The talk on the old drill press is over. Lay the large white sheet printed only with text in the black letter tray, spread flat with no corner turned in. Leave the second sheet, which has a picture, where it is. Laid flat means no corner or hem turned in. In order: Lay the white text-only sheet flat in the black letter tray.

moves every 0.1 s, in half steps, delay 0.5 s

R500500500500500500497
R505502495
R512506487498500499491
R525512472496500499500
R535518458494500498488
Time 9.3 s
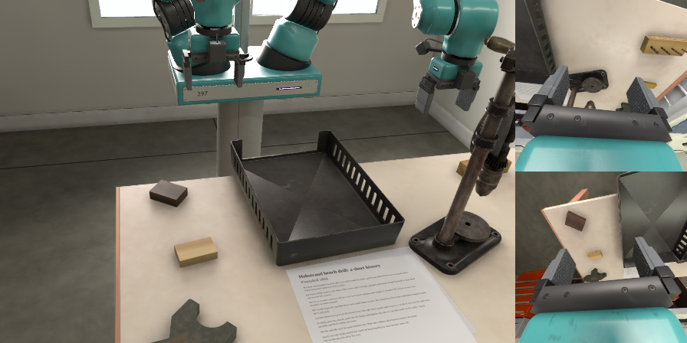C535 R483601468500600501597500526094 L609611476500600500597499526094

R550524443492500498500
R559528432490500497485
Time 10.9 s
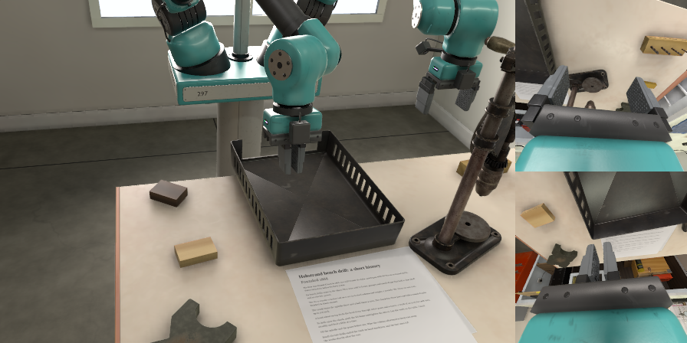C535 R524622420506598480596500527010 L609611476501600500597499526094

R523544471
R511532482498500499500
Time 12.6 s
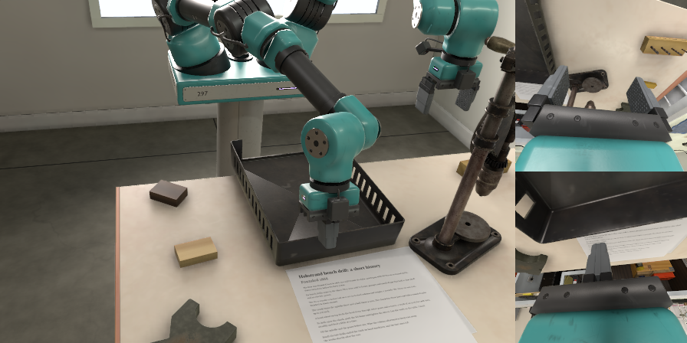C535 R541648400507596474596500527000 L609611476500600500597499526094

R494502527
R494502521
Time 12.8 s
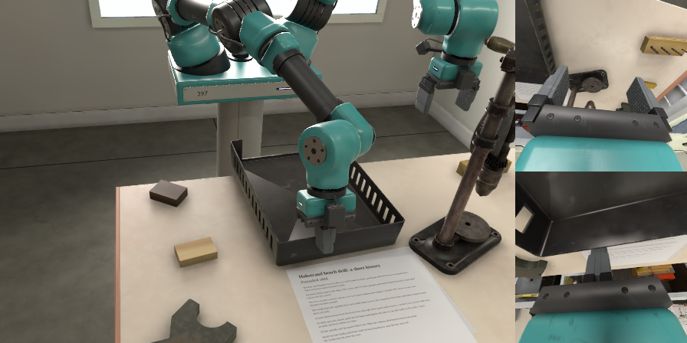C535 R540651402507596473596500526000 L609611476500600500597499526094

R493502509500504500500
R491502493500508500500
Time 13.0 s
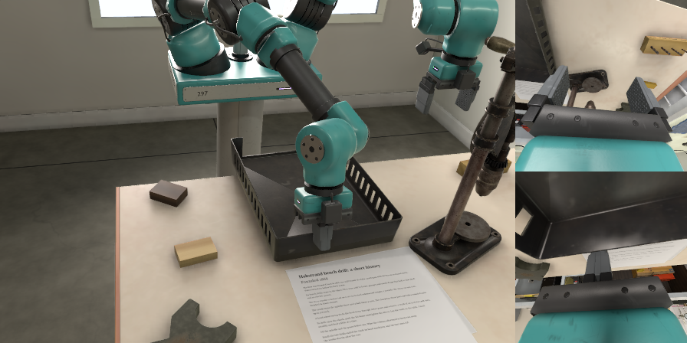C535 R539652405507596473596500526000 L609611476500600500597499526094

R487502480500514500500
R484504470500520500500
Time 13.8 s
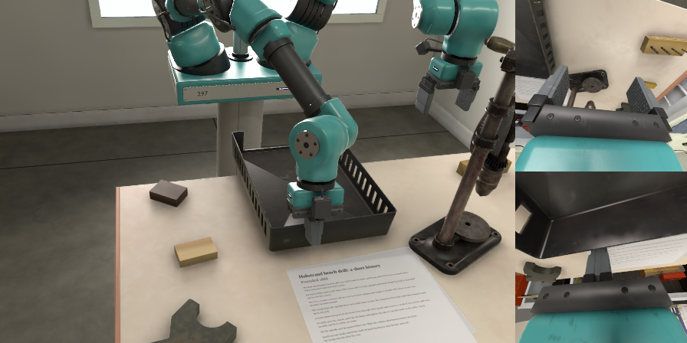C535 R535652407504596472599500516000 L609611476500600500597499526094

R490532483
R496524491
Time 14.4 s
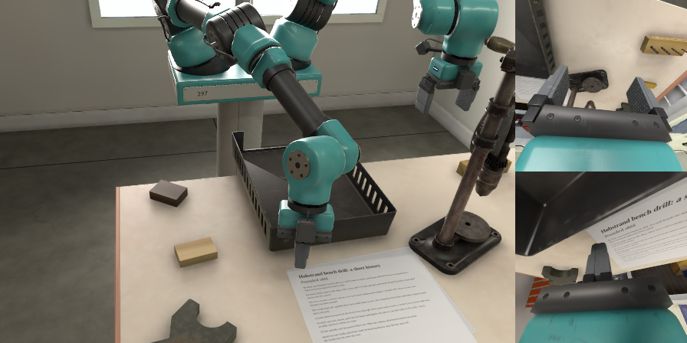C535 R528657396498596473600500491000 L609611476500600500597499526094

hold
hold
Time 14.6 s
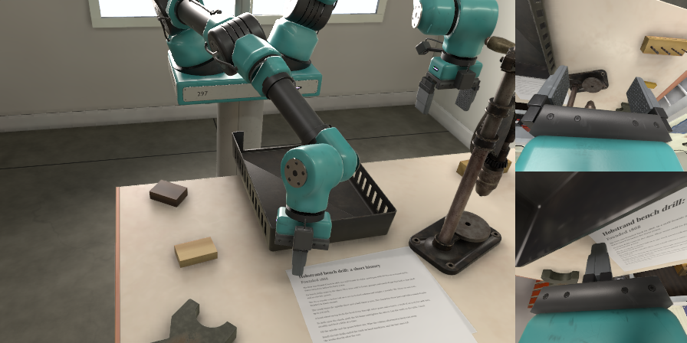C535 R528660395497596473600500490000 L609611476500600500597499526094

R499502502
R499506502
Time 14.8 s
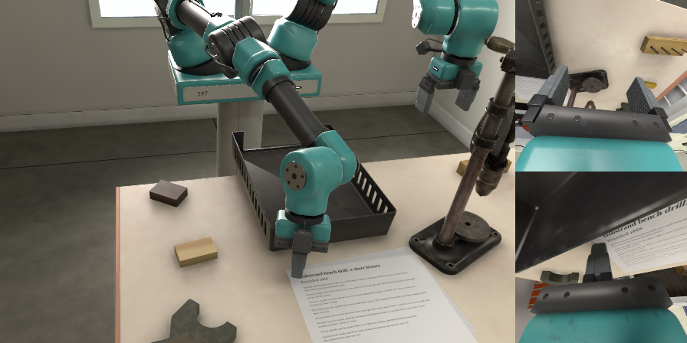C535 R528660394497596473600500490000 L609611476500600500597499526094

R499510502
R499512502500502500500
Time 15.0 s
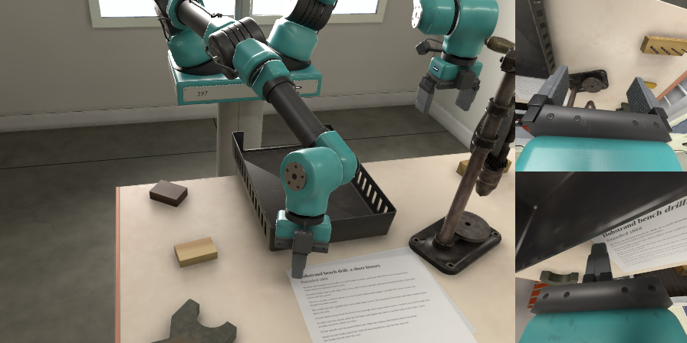C535 R528660394497596473600500490000 L609611476500600500597499526094

R500512500
R500512500
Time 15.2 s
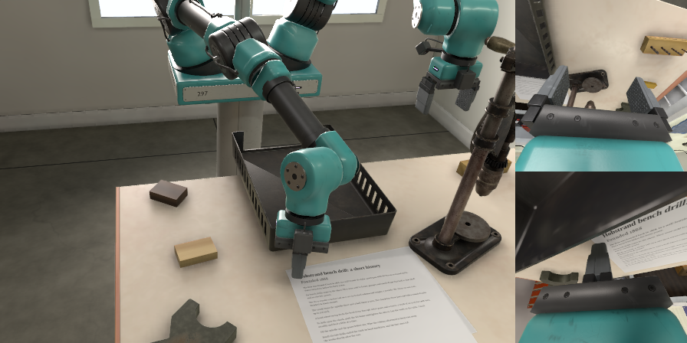C535 R528661394497596472600500490000 L609611476500600500597499526094

R500512500
R500510500
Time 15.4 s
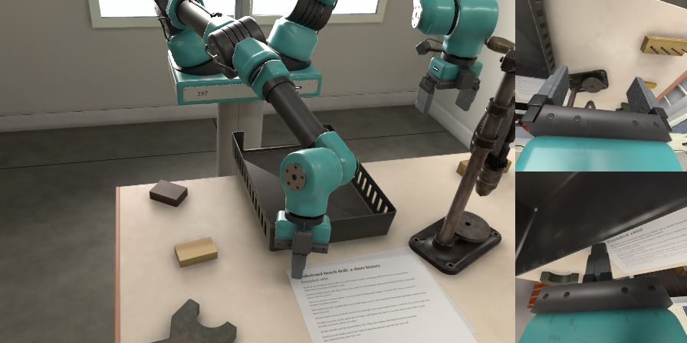C535 R528661394497596472600500490000 L609611476500600500597499526094

R500510500
R500500500
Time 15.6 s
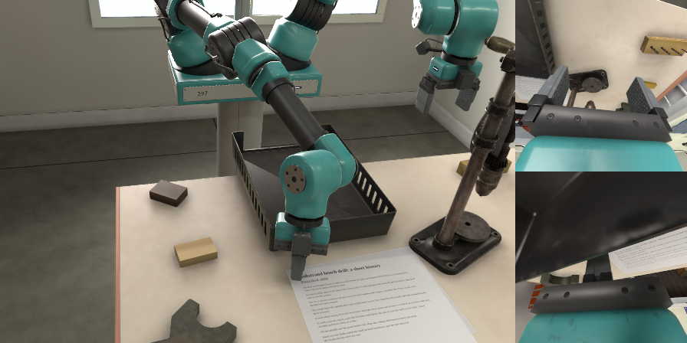C535 R528663395497596472599500490000 L609611476500600500597499526094

hold
hold
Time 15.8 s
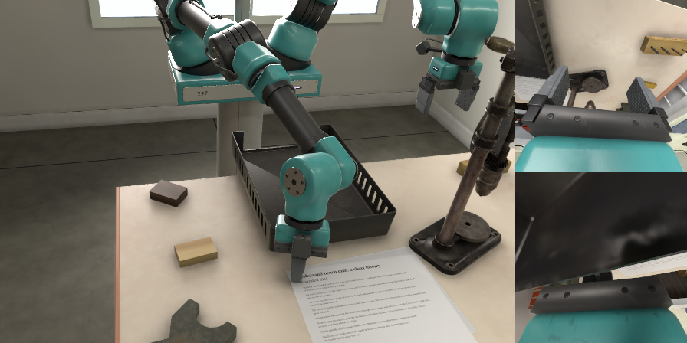C535 R528664395497596473599500490000 L609611476500600500597499526094

hold
hold
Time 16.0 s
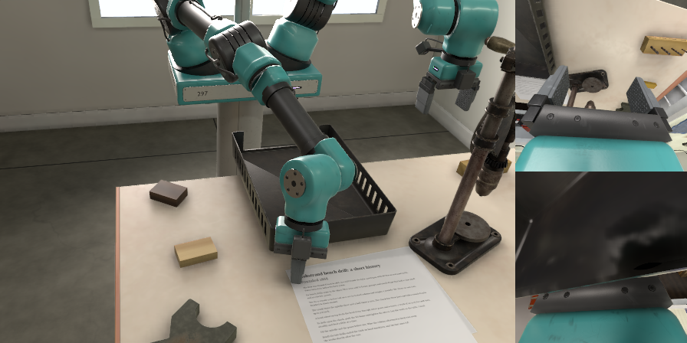C535 R528664395497596473599500490000 L609611476500600500597499526094

hold
R500502500
R498504499500498500500
R492504498
R483504495502500499500
R472504490
R465504490504500499500
R462506493506498500500
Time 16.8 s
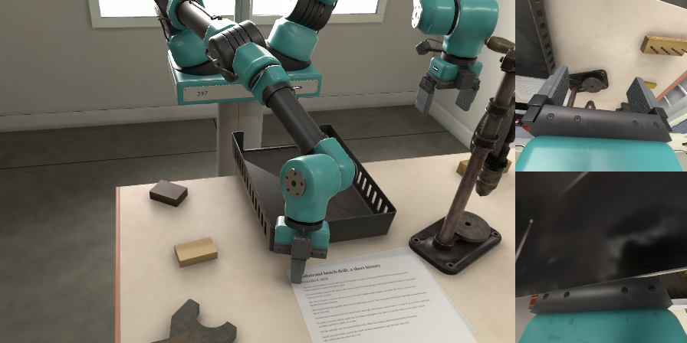C535 R528665395497596472599500490000 L609611476500600500597499526094

R463506500508498500500
R462506508511496499500
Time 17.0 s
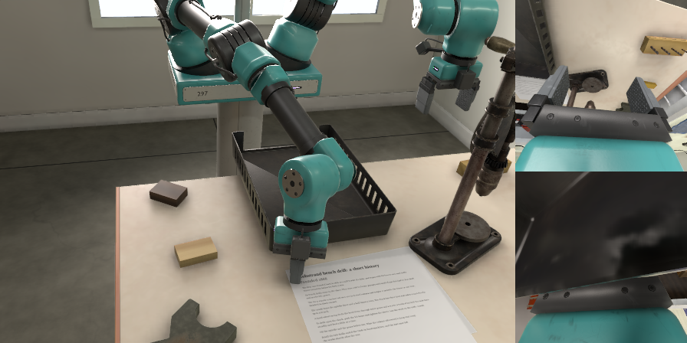C535 R527665395497596473600500491000 L609611476500600500597499526094

R465506515515494500500
R471506515513494499500
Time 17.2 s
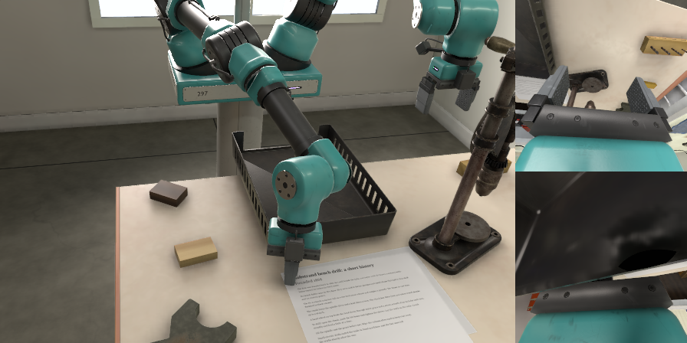C535 R524665393498596474600499490000 L609611476500600500597499526094

R480504513510496501500
R488490507
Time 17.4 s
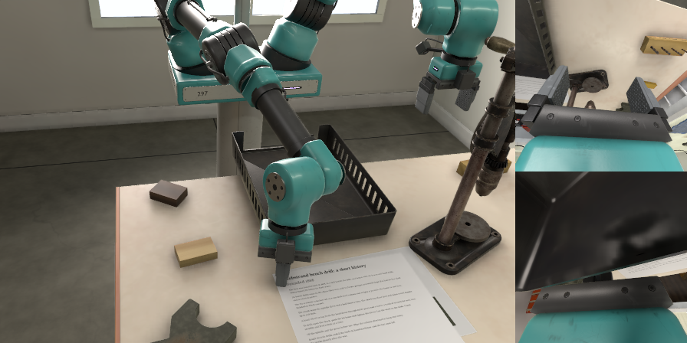C535 R520665393499597476600499491000 L609611476500600500597499526094

R501472504502498501529
R526458510500490500500
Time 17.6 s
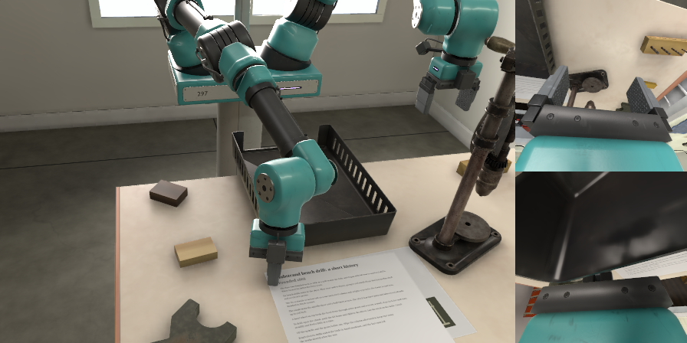C535 R516665394499598481600499493000 L609611476500600500597499526094

R555458518498482499500
R582472526496476499500
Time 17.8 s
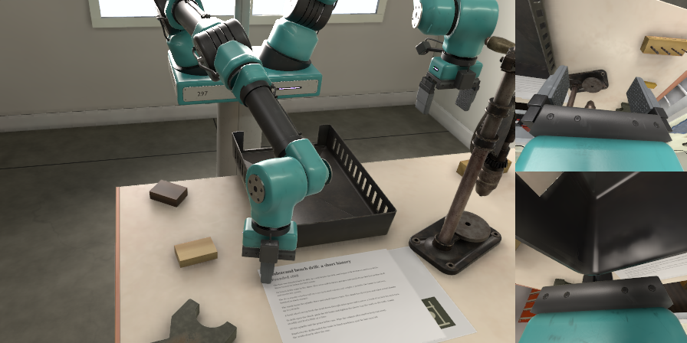C535 R513665395500599485600499495000 L609611476500600500597499526094

R596488530496470499500
R597496530496470499500
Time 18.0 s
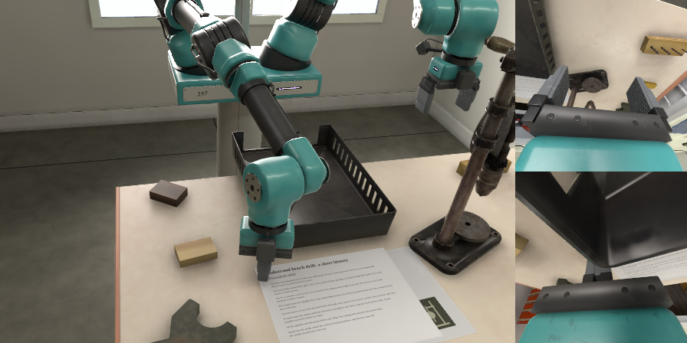C535 R512664396499599487600500495000 L609611476500600500597499526094

R590498528496474501500
R565506521498480501500
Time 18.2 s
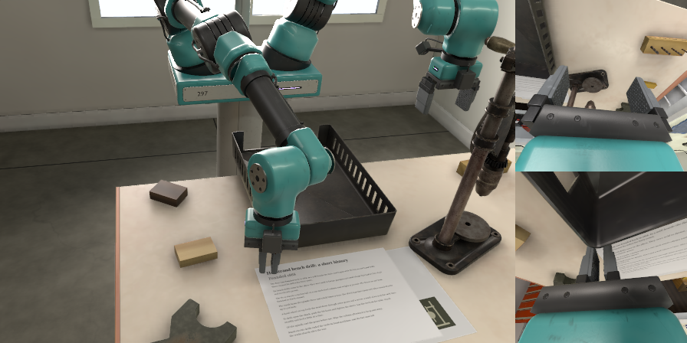C535 R514660397500599487600500498011 L609611476500600500597499526094

R537512510498488499500
R514512502
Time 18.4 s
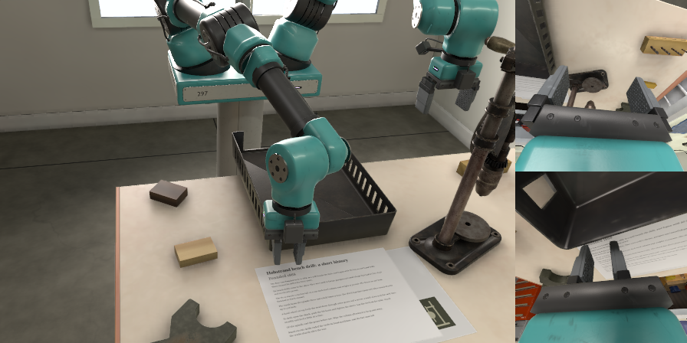C535 R523657400502599485600499507029 L609611476500600500597499526094

R506506502
hold
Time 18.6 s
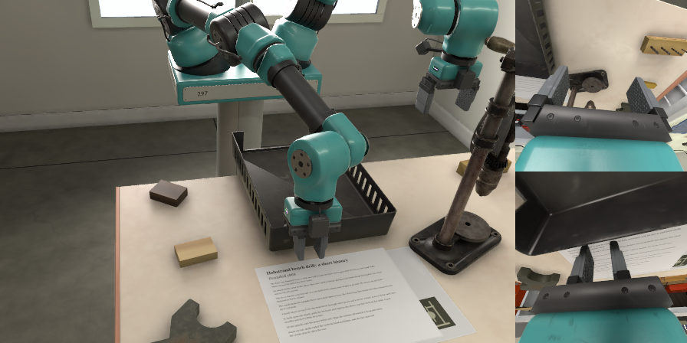C535 R536656404504599484598499521029 L609611476500600501597499526094

R500498500
hold
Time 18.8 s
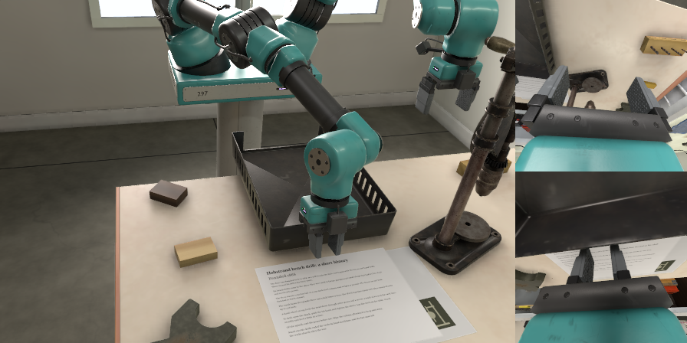C535 R542657405505598483596500527029 L609611476500600501597499526094

hold
R501510498
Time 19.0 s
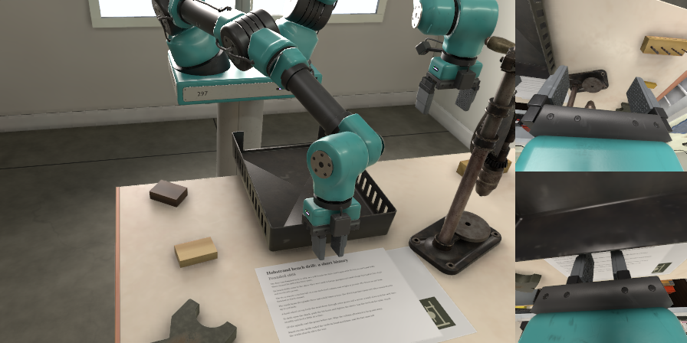C535 R543658406505598483596500528029 L609611476500600500597499526094

R501522496502502501500
R501532496502504501500
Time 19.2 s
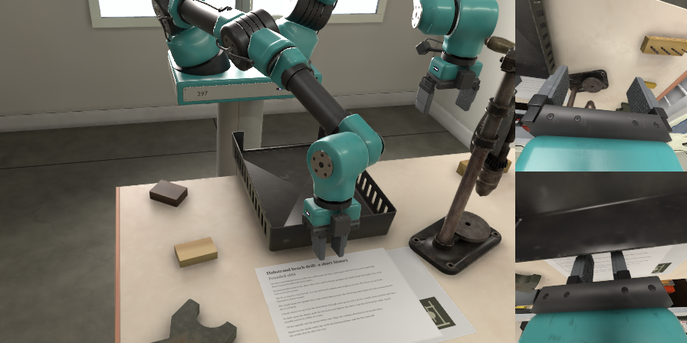C535 R543658406505598483596500528029 L609611476500600500597499526094

R503532497500504500500
R503524497
R501516498
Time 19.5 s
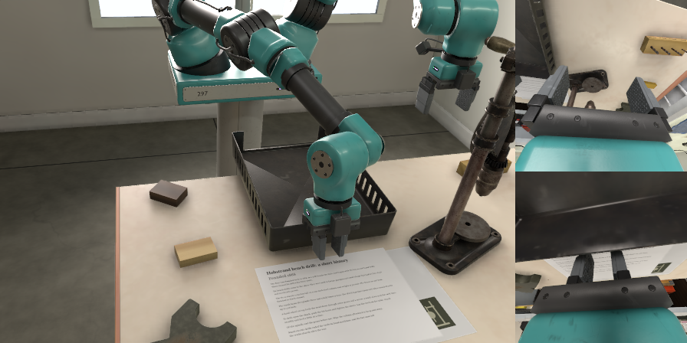C535 R544658406505598483596500528029 L609611476500600500597499526094

R500508500
hold
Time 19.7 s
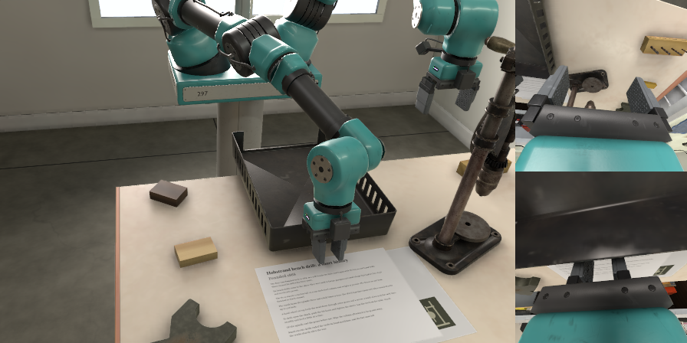C535 R544661405505599484596500527029 L609611476500600500597499526094

R500508500500500500497
hold
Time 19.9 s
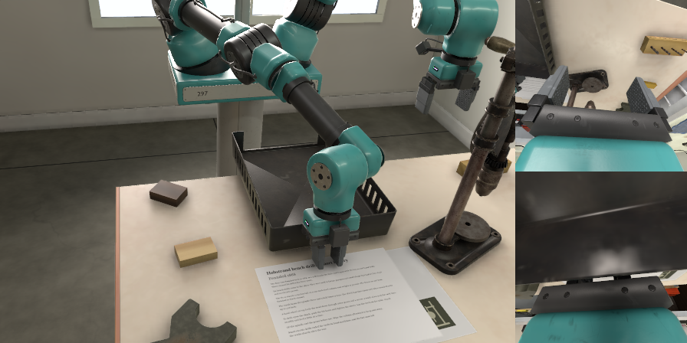C535 R544664405505598483597500526029 L609611476500600500597499526094

R500508500502500501497
hold
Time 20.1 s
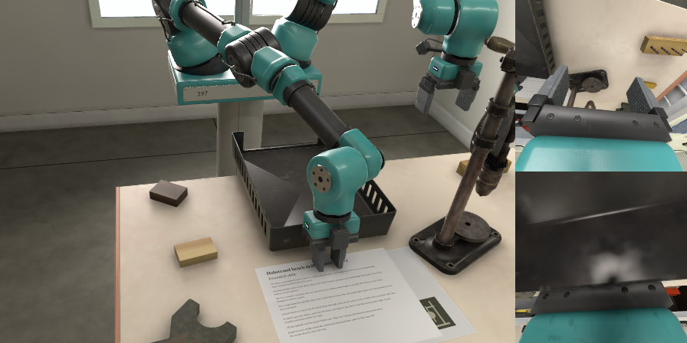C535 R544665405505598483597500526029 L609611476500600500597499526094

R500508500500500500497
hold
R500508500499500502497
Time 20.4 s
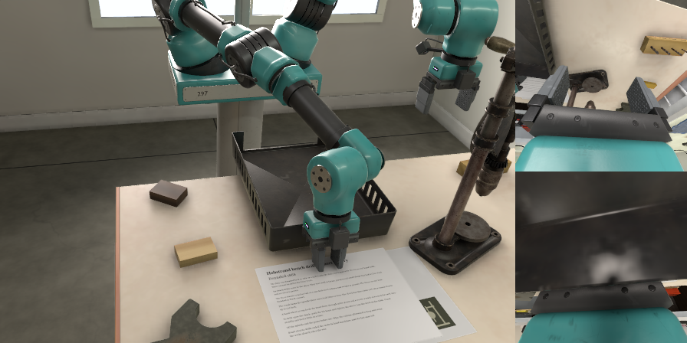C535 R544665405505598483597500526027 L609611476500600500597499526094

hold
R499508502500500500497
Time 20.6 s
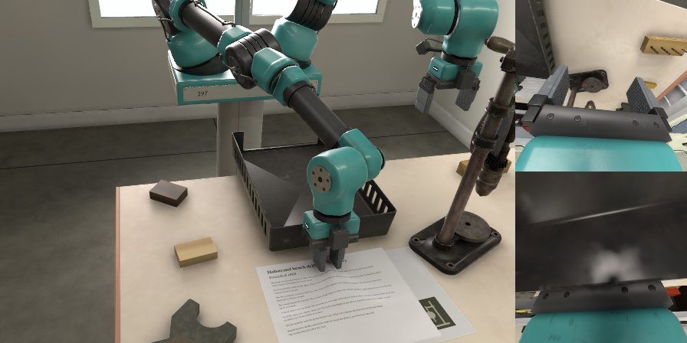C535 R544665405505599484597500526024 L609611476500600500597499526094

hold
R500508500500500500497
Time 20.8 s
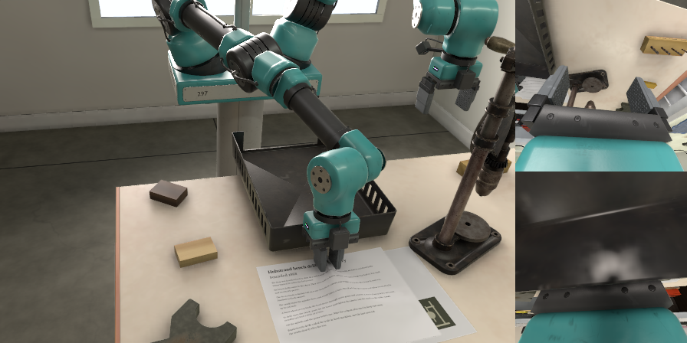C535 R544665405505599484597500526021 L609611476500600500597499526094

hold
R500508500500500500497
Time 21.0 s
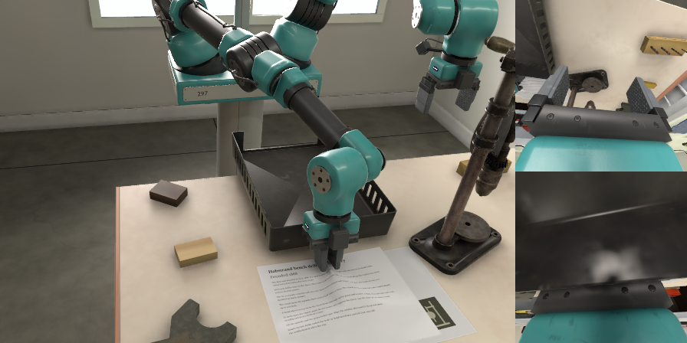C535 R544665405505599484597500526018 L609611476500600500597499526094

hold
R500508500500500500497
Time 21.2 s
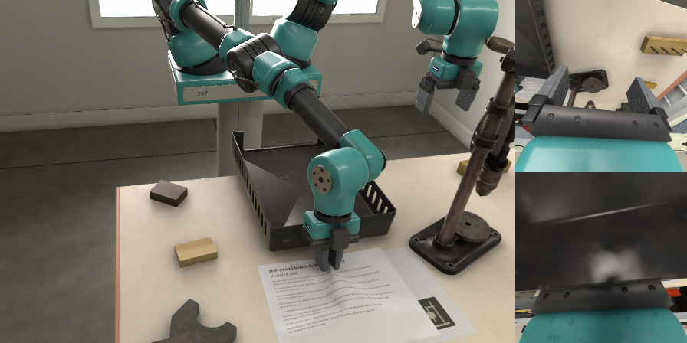C535 R544665405504599484597500526015 L609611476500600500597499526094

hold
R500508500500500500497
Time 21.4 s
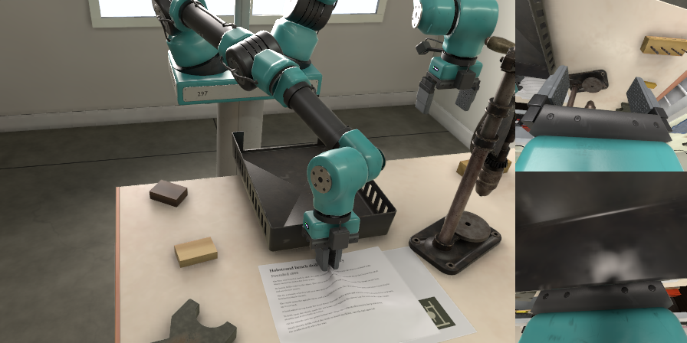C535 R544665405505599484597500526012 L609611476500600500597499526094

hold
hold
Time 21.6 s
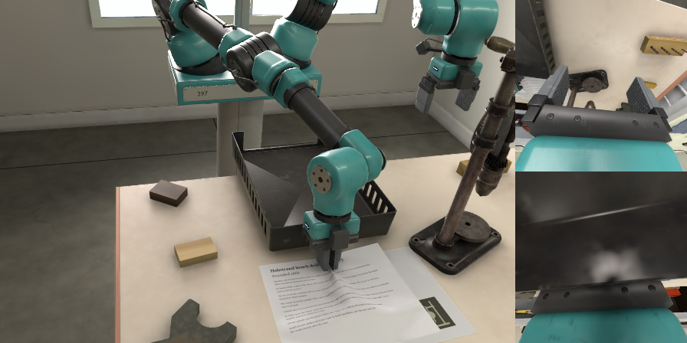C535 R544665405505599484597500526009 L609611476500600500597499526094

hold
hold
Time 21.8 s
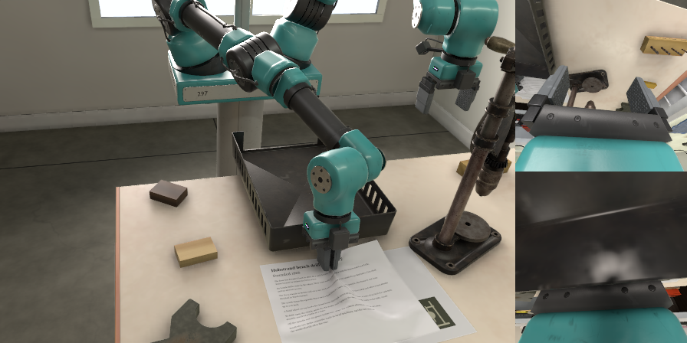C535 R544665405505599484597500526004 L609611476500600500597499526094

R499508502499500502507
hold
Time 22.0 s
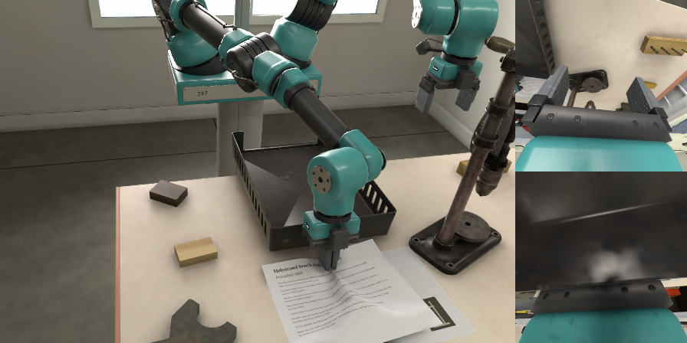C535 R544665405505599484597499526002 L609611476500600500597499526094

R499508502500500500500
hold
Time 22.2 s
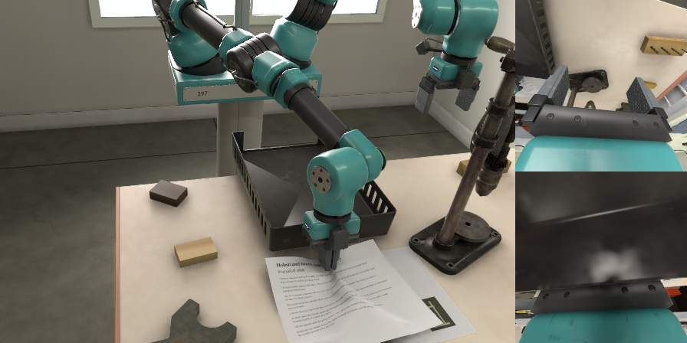C535 R544665405505599484597499526002 L609611476500600500597499526094

hold
hold
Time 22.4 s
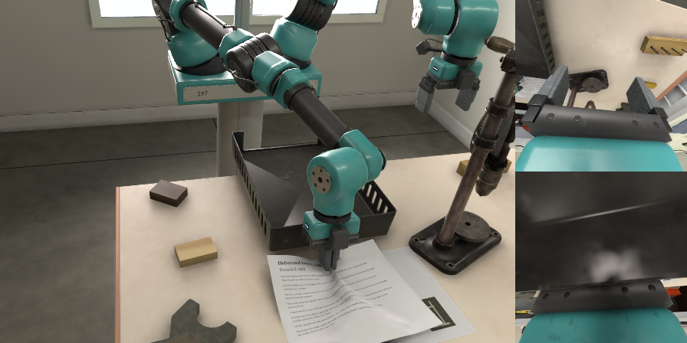C535 R544665405505599484597499526002 L609611476500600500597499526094

R500496500
R499480502
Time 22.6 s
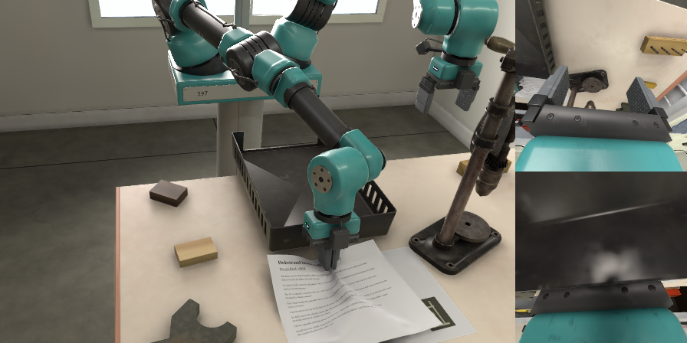C535 R544665405504599483597500526002 L609611476500600500597499526094

R501458502
R500436500498500499500
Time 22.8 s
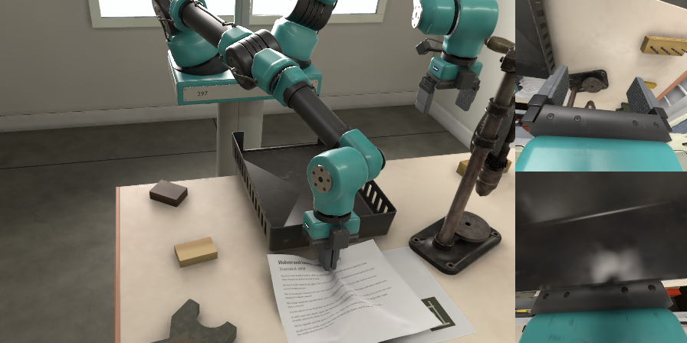C535 R544665405504599483597500526002 L609611476500600500597499526094

R499426502
R497416503
